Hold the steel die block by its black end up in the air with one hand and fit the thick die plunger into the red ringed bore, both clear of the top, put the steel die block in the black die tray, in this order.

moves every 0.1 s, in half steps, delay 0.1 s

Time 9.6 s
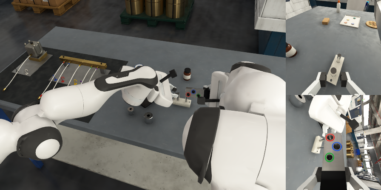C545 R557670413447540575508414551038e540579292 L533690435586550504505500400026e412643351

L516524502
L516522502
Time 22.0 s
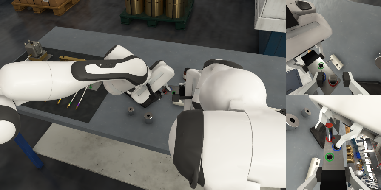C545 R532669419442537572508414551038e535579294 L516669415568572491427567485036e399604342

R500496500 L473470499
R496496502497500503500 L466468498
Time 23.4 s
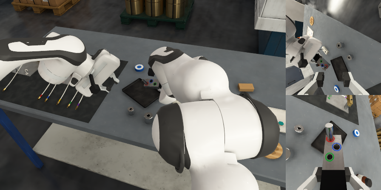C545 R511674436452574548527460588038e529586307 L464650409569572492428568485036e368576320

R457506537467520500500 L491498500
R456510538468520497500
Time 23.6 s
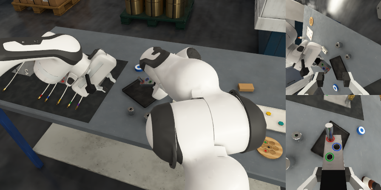C545 R505675441457582539536476590038e525591313 L462649409569572492428567485036e366576319

R456516538470520496500 L500498500
R461520535474518496500
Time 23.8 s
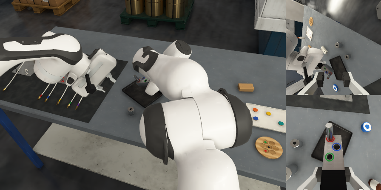C545 R501677444461586532540484590038e523593316 L462649409569572491427567485036e366576319

R467522530479518496500 L500500500
R474520525483514497500
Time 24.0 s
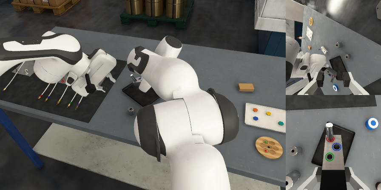C545 R497681449465591525548495587038e518601323 L462649409569572491427567485036e366576319

R478518519488510497500
R490518511493506499500
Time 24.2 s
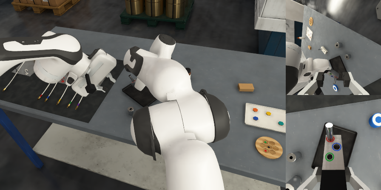C545 R494683451468592521551498586038e517603324 L462649409568572491427567485036e366576319

R495516504498504501500
R498510501500502500500
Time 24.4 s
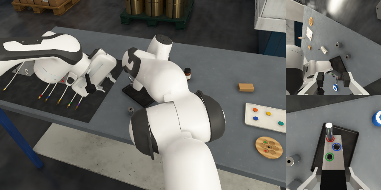C545 R493686452469593520553500585038e516607327 L462649409568572491427567485036e366576319

R498504501
R500498500
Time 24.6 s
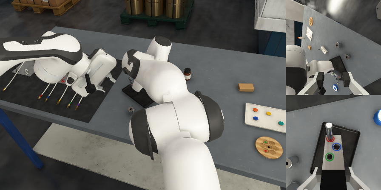C545 R493687452469593519553500585038e515608327 L462649409568572491427567485036e366576319

R502496499501500502500
R502494499
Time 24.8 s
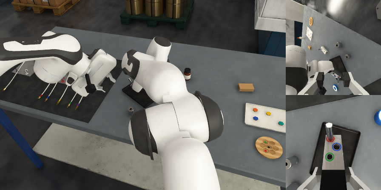C545 R493688452469593520553500585038e515608327 L462649409568572491427567485036e366576319

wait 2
R502498499501500502500
R501504497502500504500
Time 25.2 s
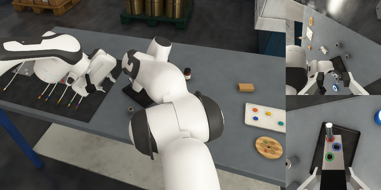C545 R493688452469593519553500585038e515608327 L462649409568572491427567485036e366576319

R501512497
R502516499502500504500
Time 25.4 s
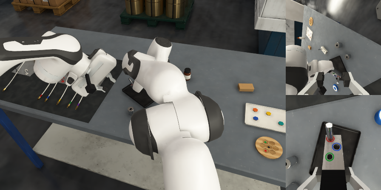C545 R493689452468593520553500585038e516608327 L462649409568572491427567485036e366576319

R502514499505500506500
R504512498506500508500
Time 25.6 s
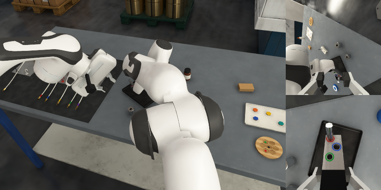C545 R493692452467592520553500585038e516609328 L462649409568572491427567485036e366576319

R505510496508500512500
R506510495510500517500
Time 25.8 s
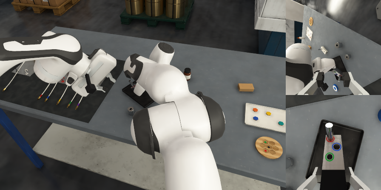C545 R494693451465591522553500585038e517609328 L462649409568572491427567485036e366576319

R510510493512500521500
R509510496514500522500
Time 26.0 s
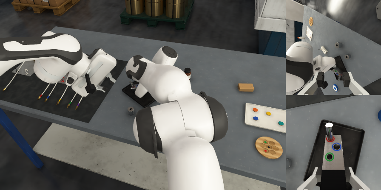C545 R494695451460588525553500585038e519608328 L462649409569572491427567485036e366576319

R508512494515500524500
R508514494513500525500
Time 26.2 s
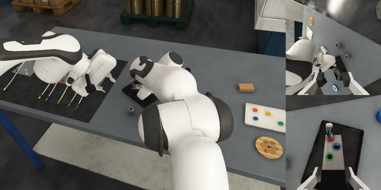C545 R495697451451581531553500585038e524608328 L462649409569572491427567485036e366576319

R508514494513500525500
R505516496513500523500
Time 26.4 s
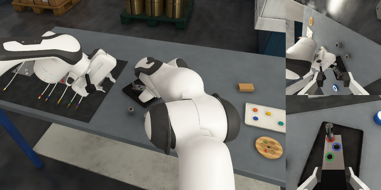C545 R496699450444575535553500585038e528608329 L462649409569572491427567485036e366576319

R503514497511500519500
R503512497508500514500
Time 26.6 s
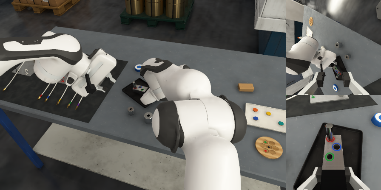C545 R496701450437567539553500585038e532610329 L462649409569572491427567485036e366576319

R503508497504500509500
R502508499502500504518
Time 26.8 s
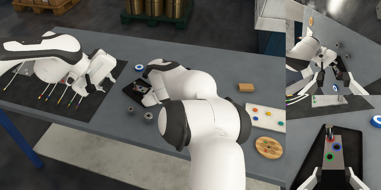C545 R497701450435563541553500585038e533610329 L462649409569572491427567485036e366576319

R500506500500500500500
hold
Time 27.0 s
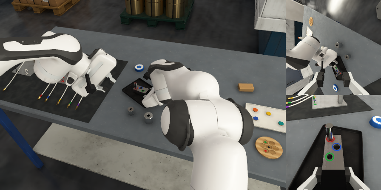C545 R497702450433561542553500585038e534611330 L462649409569572491427567485036e366576319

hold
hold
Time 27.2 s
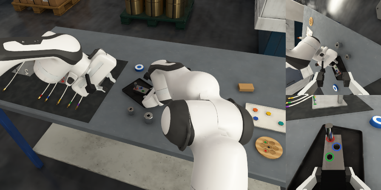C545 R497702450433561542553500585056e534611330 L462649409568572491427567485036e366576319

hold
hold
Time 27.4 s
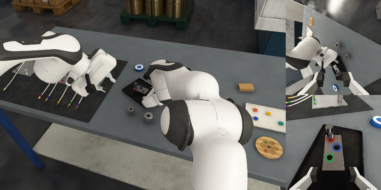C545 R497702450433562542553500585056e534611330 L462649409568572491427567485036e366576319

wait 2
R502494499
R505486496
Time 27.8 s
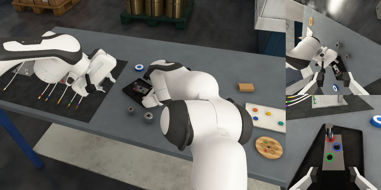C545 R497703450434562542553500585056e534611330 L462649409568572491427567485036e366576319

R508474494
R512466492
